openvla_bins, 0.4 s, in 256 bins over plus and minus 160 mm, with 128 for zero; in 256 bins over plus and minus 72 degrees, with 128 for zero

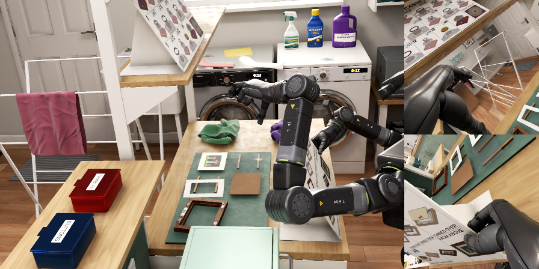R 442 70 1794, -18 57 -80, -78 41 47, 0, tips 15 40 124, 21 53 125, 4 53 126, -12 56 121, -28 56 109. L 134 -82 1417, -37 59 72, 66 71 -25, 96, tips 15 12 123, 24 -105 124, 6 -106 125, -10 -40 66, -21 -39 60. Base. Camera 975, -9 -90 -43

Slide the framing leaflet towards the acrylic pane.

143 107 166 128 128 128 0 128 128 128 128 128 128 128 128 128 128 128 128 128 128 128 128 128 128 128 128 128 255 128 128 128 128 128 128 128 128 128 128 128 128 128 128 128 128 128 128
